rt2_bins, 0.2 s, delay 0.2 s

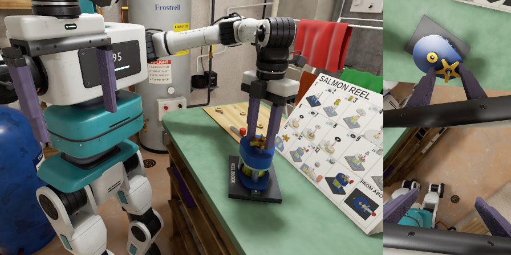R 297 -226 290, 0 0 -100, 0 -100 0, 128. L 532 108 161, 0 0 -100, 91 -41 0, 51. Base. Camera 670 -462 476, -46 76 -45, 85 52 1

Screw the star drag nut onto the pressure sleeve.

0 128 128 128 128 128 128 0 128 129 128 128 128 48 179 128 128 128
